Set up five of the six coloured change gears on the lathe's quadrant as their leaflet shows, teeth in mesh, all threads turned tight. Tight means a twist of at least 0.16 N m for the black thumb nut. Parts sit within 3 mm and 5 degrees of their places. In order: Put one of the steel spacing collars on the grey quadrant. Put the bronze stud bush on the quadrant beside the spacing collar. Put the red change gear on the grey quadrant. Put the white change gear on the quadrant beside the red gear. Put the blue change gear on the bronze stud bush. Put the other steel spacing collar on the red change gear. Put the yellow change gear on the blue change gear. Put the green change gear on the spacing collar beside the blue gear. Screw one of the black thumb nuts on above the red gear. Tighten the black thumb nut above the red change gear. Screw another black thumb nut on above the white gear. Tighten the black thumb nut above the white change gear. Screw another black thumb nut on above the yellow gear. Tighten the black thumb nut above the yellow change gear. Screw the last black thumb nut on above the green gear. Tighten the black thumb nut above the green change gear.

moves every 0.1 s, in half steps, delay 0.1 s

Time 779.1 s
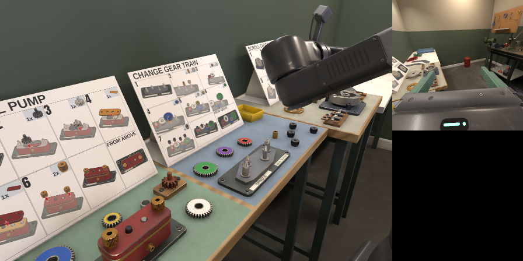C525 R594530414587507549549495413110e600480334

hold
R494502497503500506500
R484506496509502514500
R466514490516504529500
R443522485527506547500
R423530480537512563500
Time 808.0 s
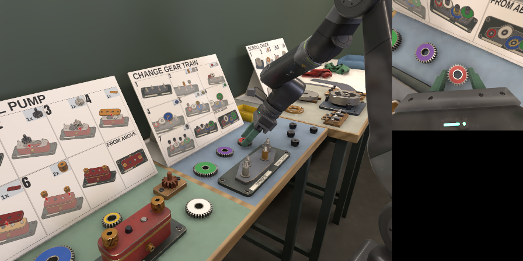C525 R540610461445583509517500599051e581495388

R498464482
R495448468500498500500
R491434448500496500500
R491426434500496500500
R488432420500496500500
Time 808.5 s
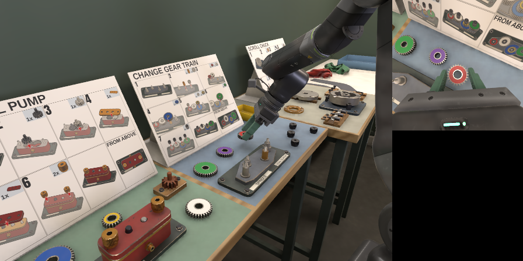C525 R539599454445583509515500599051e583490378

R485448411500496500500
R483468404499496501500
R483484399499496501500
R483498393500494500500
R483506393500494500500
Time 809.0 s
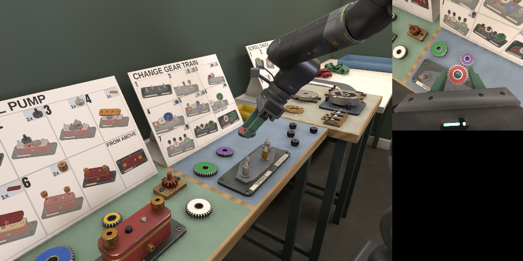C525 R535588430445583507512500599051e589482354

R484512403
R488514417499496501500
R491510442
R495506465
R497502483
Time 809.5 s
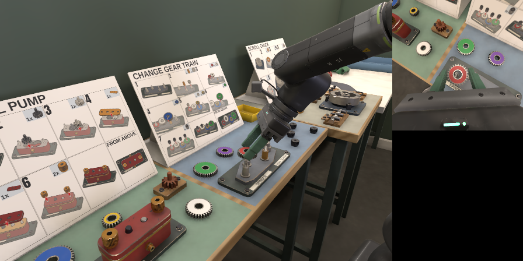C525 R531591406444583505508500600051e595480340

hold
hold
hold
hold
R501500501
hold
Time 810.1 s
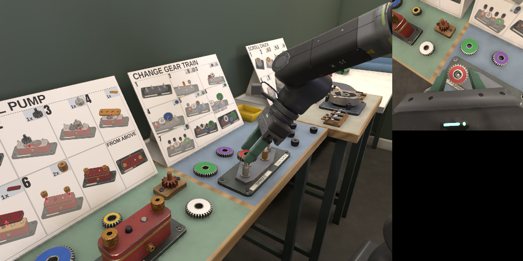C525 R531591404444583504508500600051e595480339

hold
hold
R500502500
R499508501
R499516499
R499520499
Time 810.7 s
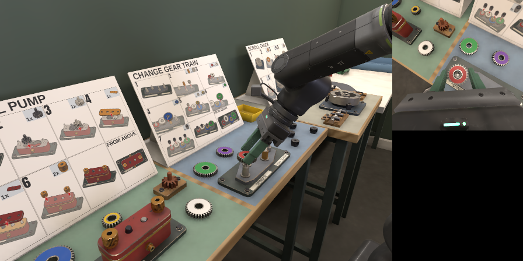C525 R530592404444583505508500600051e594480340

R500524500
R500526500
R501526499
R501524499
R500524500
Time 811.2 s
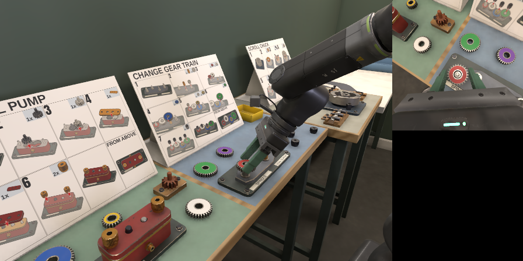C525 R530599404444583504508500600051e591480345

R500520500
R500512500
R500508500
hold
hold
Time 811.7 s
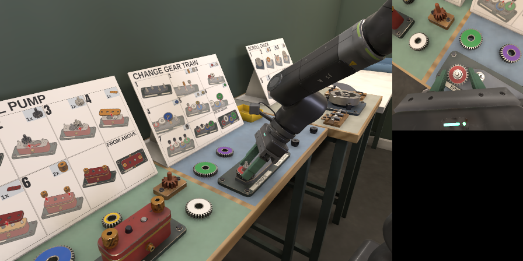C525 R530604404444583504508500600051e588481349

R500500500500500500513
hold
hold
hold
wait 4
R500492500
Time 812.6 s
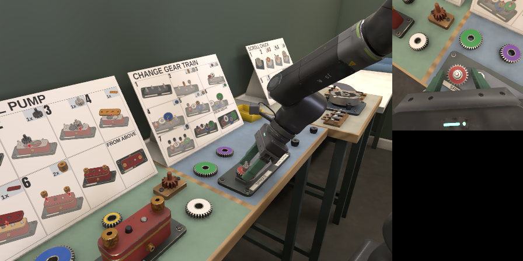C525 R530604404444583504508500600064e588481349

R499486499503498500500
R498478496511488497500
R497474492520474497500
R494476486534456493500
R491484480546440489500
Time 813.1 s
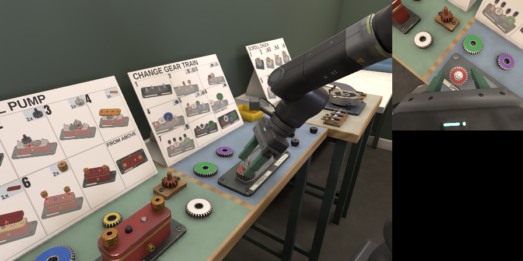C525 R530599403445583506494489599064e591480344

R488488478553430487500
R487490476555424486500
R488492478556420481500
R488492478556420481520
R485492478555420480500
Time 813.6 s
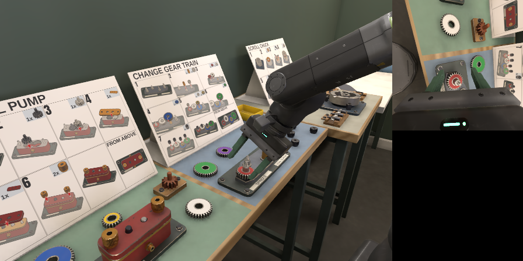C525 R526596397451586513431452555064e595480337

R485494478553420479500
R481496482552420477500
R480498486550420476500
R477500487549420474500
R476500488549418474500
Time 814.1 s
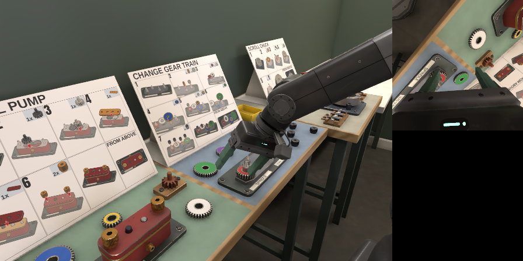C525 R521595392456588521413465466084e598480335

R476500488549418472500
R476500488547418470500
R476500488544418468500
R476500488544420468500
R474500489543420466500
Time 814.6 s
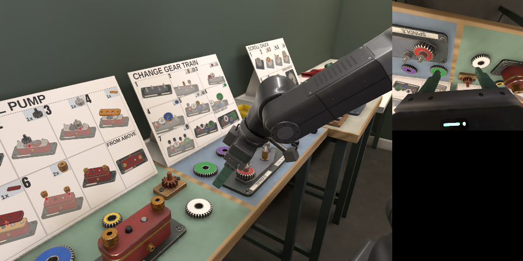C525 R515595389462588528463514408084e594480337

R477500489541418465500
R477502489540418463500
R477502487541418462500
R478506485540420461500
R481508485537420458500
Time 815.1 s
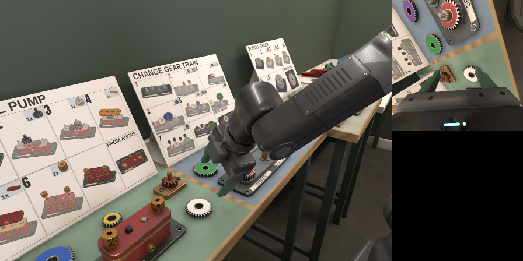C525 R508595385468587537546548425084e587480338

R481510485535418456500
R481510485535418456500
R481510485534420455500
R483510484533422454500
R484510485528428455500
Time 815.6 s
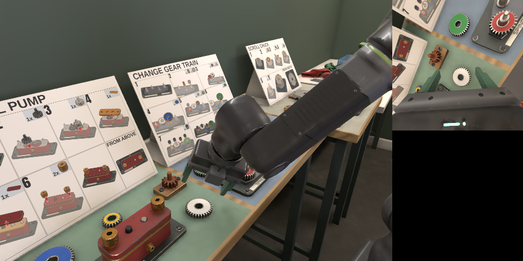C525 R502598381474586544596530499084e579481337

R487508488523438461500
R491504492516456474500
R496502496509474484500
R499500499504488493500
hold
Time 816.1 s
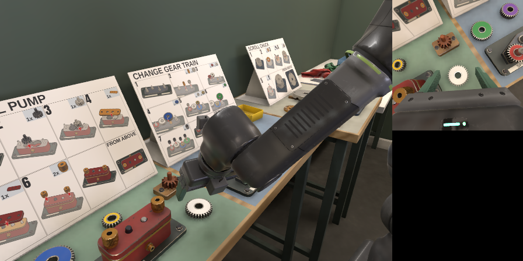C525 R500600378477585548590500543084e573483337

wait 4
R503500500
hold
hold
hold
R501506501500502500500
R500514500500504500500
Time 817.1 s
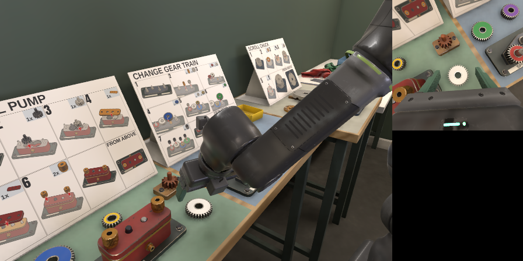C525 R500600378477585548590500543084e573483336

R500524500500506500500
R501530499500508500500
R503530500
R501526501500502500500
R501520501
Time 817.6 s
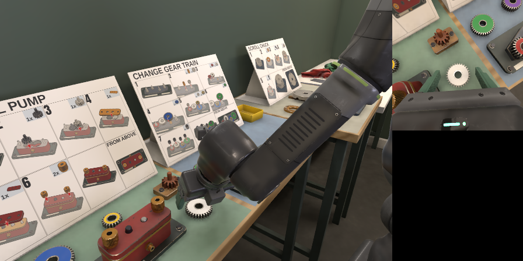C525 R500606378480585549592500539084e566485337

R503512500500500500460
R503504500500500500460
R501500501500500500460
hold
R500498500500500500460
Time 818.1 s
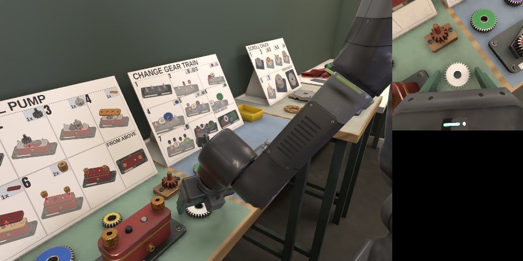C525 R500609378480585549592500538071e562486337

R501498499500500500490
R503498500500500500490
R503498500500500500490
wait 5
R501492501
R504482504500502500500
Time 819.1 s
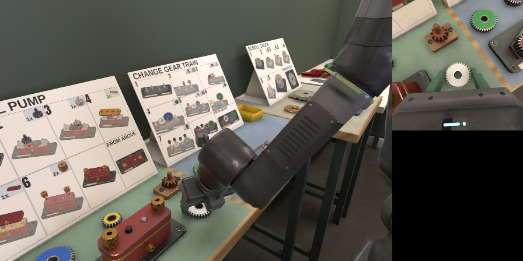C525 R500609378480585549592499538063e562486337

R513462512500506500500
R522444523499508501500
R535428536500512500500
R544420547500516500500
R553428555500516500500
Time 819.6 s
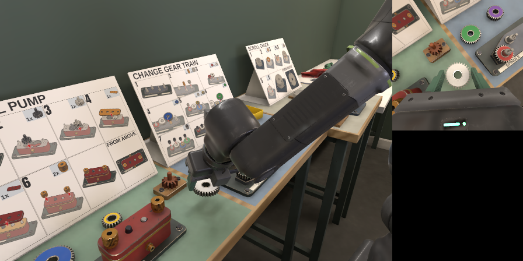C525 R505596384484585550595500531063e575482337

R560444565500518500500
R567464574501518499500
R570482580501518499500
R572500581503518500500
R570514580503518500500
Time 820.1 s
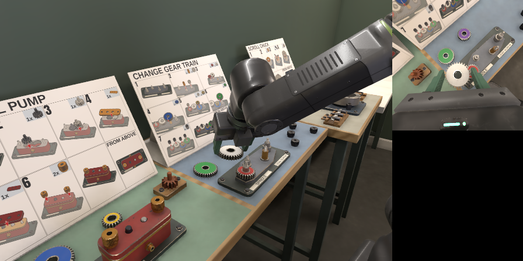C525 R522585404492586551599500515063e590480338

R561526569503518500500
R550534552501514499500
R532532533501510499500
R517524516
R507512507
